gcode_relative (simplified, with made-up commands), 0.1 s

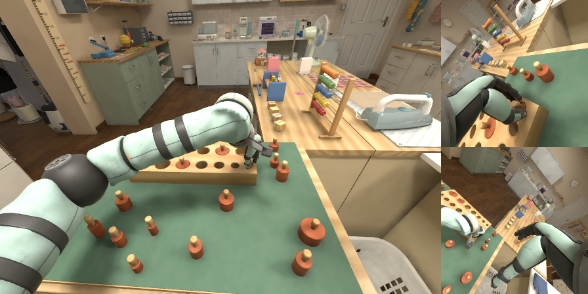R 464 -100 433, 0 0 -100, 100 0 0, 81, tips 13 -10 103, 18 89 104, 3 90 105. L 623 -13 76, 0 0 -100, -92 39 0, 20, tips 13 -22 104, 19 -53 106, 5 -56 105. Base. Head 7 20. Camera 239 12 410, 79 12 -60, 12 -99 -4

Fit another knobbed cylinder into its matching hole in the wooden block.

T2 G91 G1 X0.1 Y-0.3 Z11.1 A0.0 B0.0 C0.0 S25.2
T2 M100 (thumb) 0.0 -1.2 0.0
T2 M100 (index) -0.1 1.4 -0.2
